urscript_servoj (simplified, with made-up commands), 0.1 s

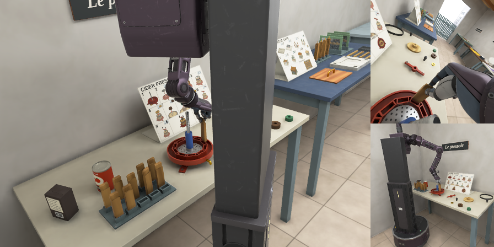R joints 45 63 -129 100 44 -67 -146, 129 -422 151, 8 -16 -98, -75 -65 4, 0, tips 13 33 105, 14 47 105, 5 36 58, -8 35 51, -18 33 47. Torso joints 868. Base. Camera -186 537 670, 33 -82 -47, -94 -34 -8
servoj([0.7927, 1.1034, -2.2465, 1.7460, 0.7713, -1.1647, -2.5410])
rq_move(255)
set_thumb([0.013, 0.033, 0.105])
set_index([0.014, 0.047, 0.105])
set_middle([0.005, 0.036, 0.058])
set_ring([-0.008, 0.035, 0.051])
set_little([-0.018, 0.033, 0.047])
set_torso([0.868])
set_base([0.000, 0.000, 0.0000])

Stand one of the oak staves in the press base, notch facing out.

servoj([0.7923, 1.0997, -2.2456, 1.7435, 0.7735, -1.1652, -2.5408])
set_thumb([0.013, 0.038, 0.103])
set_index([0.014, 0.043, 0.104])
set_base([0.000, 0.000, 0.0002])
